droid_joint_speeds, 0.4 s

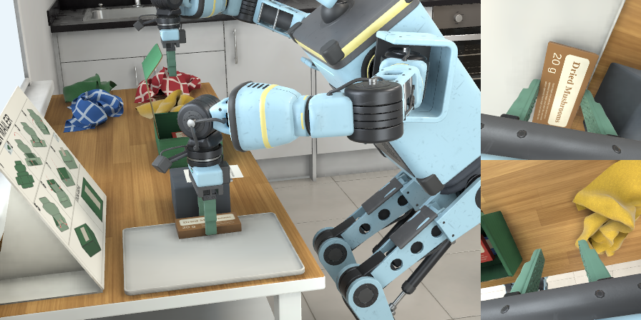R joints 151 60 -100 95 104 -99 37, 530 -369 161, 1 1 -100, -1 -100 -1, 50. L joints 133 64 -99 96 93 -85 34, 537 401 22, 1 -1 -100, 5 -100 2, 58. Torso joints 257. Base. Camera 668 1635 570, -15 -93 -33, -98 18 -5

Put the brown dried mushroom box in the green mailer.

[0.00, 0.01, 0.00, 0.00, 0.00, 0.00, 0.00, 0.55, 0.34, -0.04, 0.09, 0.01, 0.18, -0.36, -0.03, 0.56, 0.002, 0.000, 0.000, 0.000]
